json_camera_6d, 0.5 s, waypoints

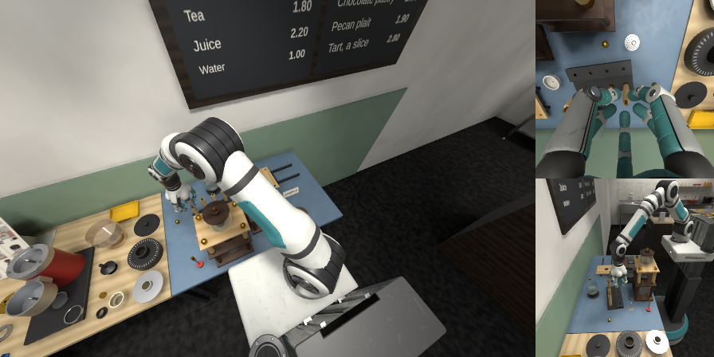R -380 122 842, 0 62 79, -86 -40 31, 27, tips 0 -22 147, 20 -6 146, 13 17 146, -12 17 146, -21 -6 146. Base. Head -25 52. Camera 972, 0 -62 -79
{"arm": {"position": [-0.380, 0.122, 0.842], "rotation": [-0.502, 0.681, -0.533, -0.865, -0.396, 0.309], "gripper": 0.027, "thumb": [0.000, -0.022, 0.147], "index": [0.020, -0.006, 0.146], "middle": [0.013, 0.017, 0.146], "ring": [-0.012, 0.017, 0.146], "little": [-0.021, -0.006, 0.146]}, "base": [0.000, 0.000, 0.000], "head": [-0.436, 0.907]}

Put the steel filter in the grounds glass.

{"arm": {"position": [-0.398, 0.206, 0.847], "rotation": [-0.556, 0.654, -0.512, -0.831, -0.441, 0.339], "gripper": 0.028, "thumb": [0.000, -0.022, 0.147], "index": [0.020, -0.006, 0.147], "middle": [0.013, 0.018, 0.147], "ring": [-0.013, 0.018, 0.147], "little": [-0.021, -0.006, 0.147]}, "base": [0.000, 0.000, 0.000], "head": [-0.436, 0.907]}
